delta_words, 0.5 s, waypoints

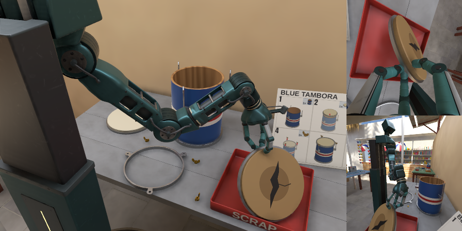R 273 632 736, 16 91 -37, -62 -20 -76, 9, tips 0 -6 150, 24 14 151, -5 3 151. Base. Camera 831, -2 55 83, 100 4 0

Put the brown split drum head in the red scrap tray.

R left 18 down 85 away 37 tipnear 16 tipright 6 open 28t500530476i459476469m537478459 B500500500
